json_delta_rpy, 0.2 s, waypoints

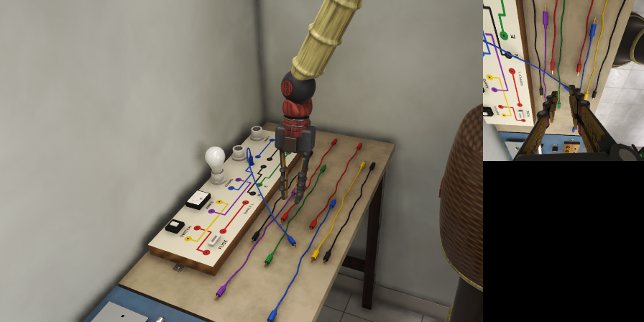R 546 112 124, -1 24 -97, -99 -11 -2, 25. Base. Camera 145 1004 878, 43 -71 -55, -88 -46 -9

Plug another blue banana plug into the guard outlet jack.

{"arm": {"position": {"x": -6.1, "y": 27.8, "z": -16.8}, "rotation": {"roll": -4.9, "pitch": -0.8, "yaw": 23.6}}, "base": {"forward": 0.1, "left": 0.0, "turn_left": 0.0}}
